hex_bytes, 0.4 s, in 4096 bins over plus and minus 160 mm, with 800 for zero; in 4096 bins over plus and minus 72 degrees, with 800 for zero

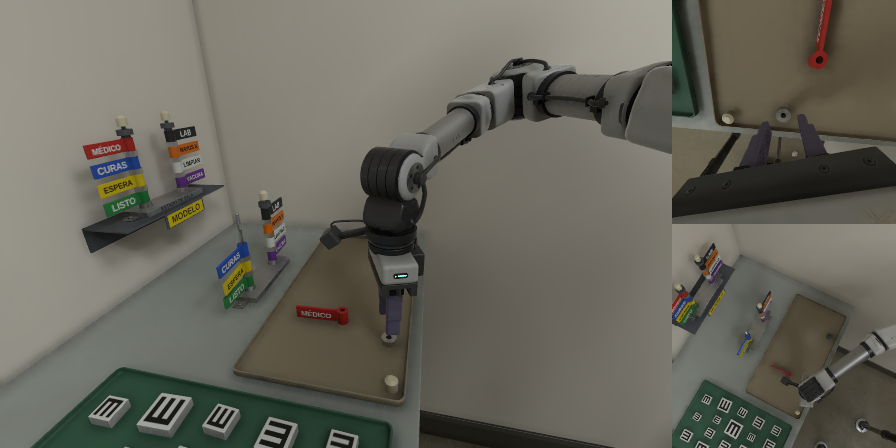R 65 327 410, 0 100 0, -8 0 100, 38. Camera 381, -2 38 92, 100 5 0

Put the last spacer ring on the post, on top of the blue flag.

7FD7FF83F800800800A89
